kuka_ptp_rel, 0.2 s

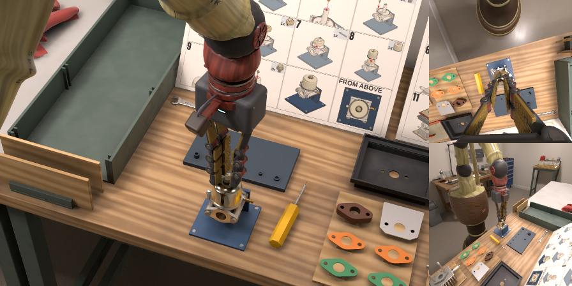R joints 19 19 17 103 -1 40 0, 546 -175 125, 0 -1 -100, 31 95 -1, 15. Torso joints 246. Base. Camera -183 -324 947, 68 16 -71, 25 -97 2

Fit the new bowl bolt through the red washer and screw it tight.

PTP_REL {A1 0.11, A2 -0.11, A3 0.27, A4 -0.25, A5 0.23, A6 -0.01, A7 -24.76}
